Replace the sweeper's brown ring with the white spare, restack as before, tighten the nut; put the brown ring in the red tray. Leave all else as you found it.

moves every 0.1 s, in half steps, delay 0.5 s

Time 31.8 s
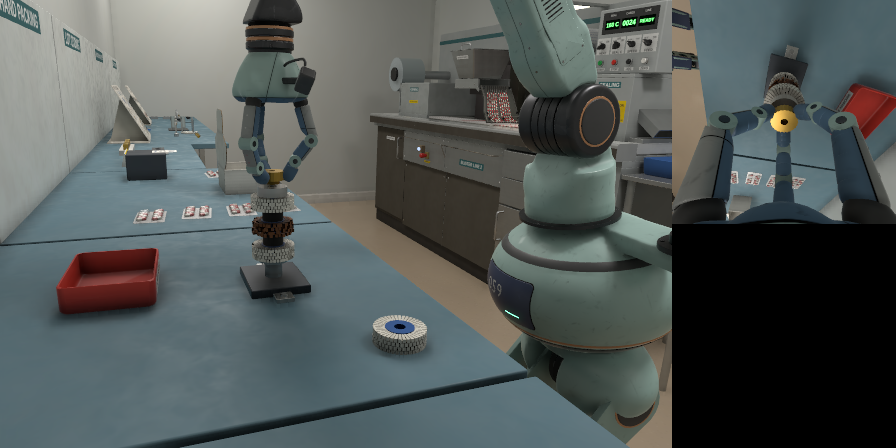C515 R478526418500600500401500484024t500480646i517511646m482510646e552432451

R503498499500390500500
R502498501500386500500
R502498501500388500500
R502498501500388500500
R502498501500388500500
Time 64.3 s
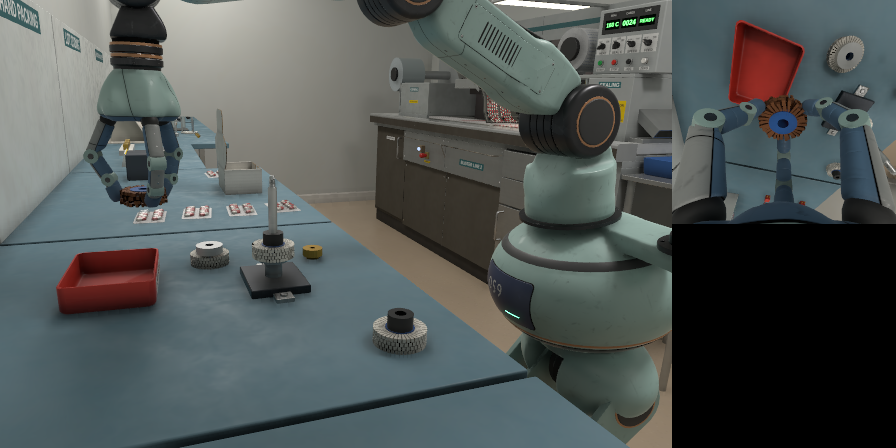C515 R436533410497600499599503510048t500467646i527515646m472516646e520468440

R498518499499498502500
hold
hold
hold
R500514500
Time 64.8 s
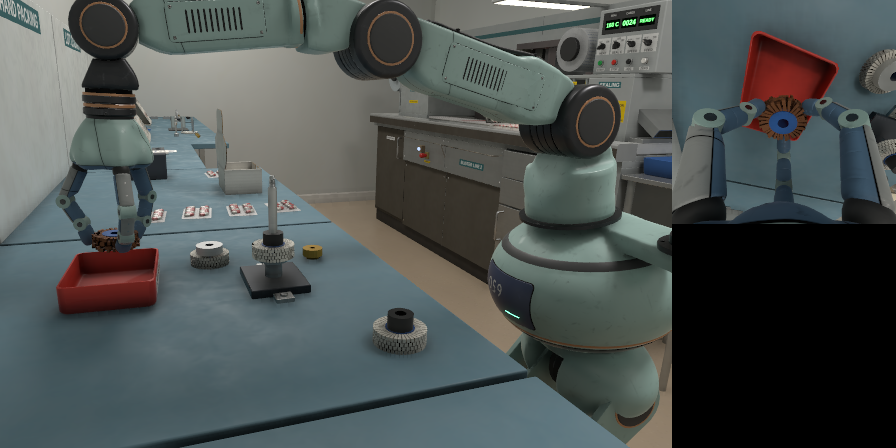C515 R429546409496600498599504511048t500467646i527515647m472516646e513484438

R500528500
R500536500
R500536500
R498532499
R500526500
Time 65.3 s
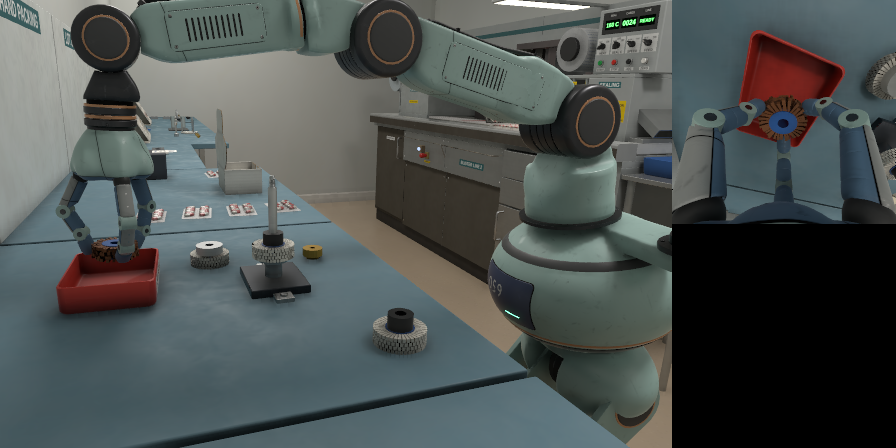C515 R428549409495600498599505512048t500467646i527515647m472516646e513484439

R500518500
R500510500
R500506500
hold
hold
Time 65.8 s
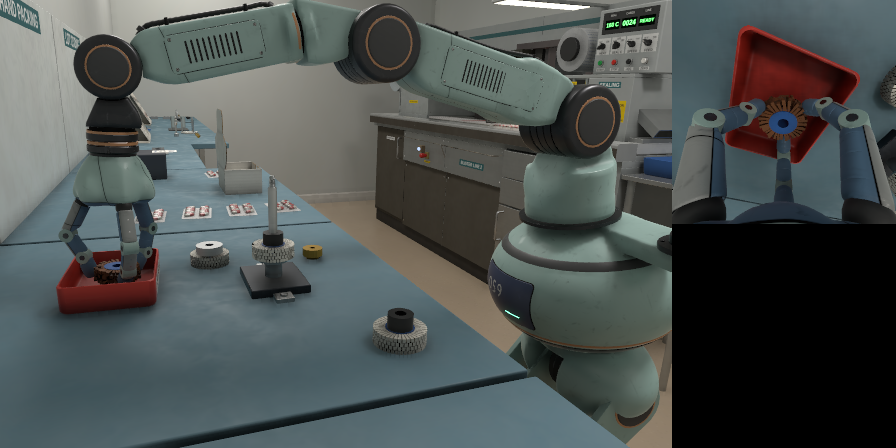C515 R428557409495600498599505512048t500467646i527515647m472516646e513486438

Rt500509498i490493497m510494497
R500502500500502500500t500503499i496497499m503498499
Rt500499500i501501500m499501500
R500498500t500497500i503502500m497502500
R500486500t500496500i505503500m496503500
R498470499t500483500i516510500m485509500
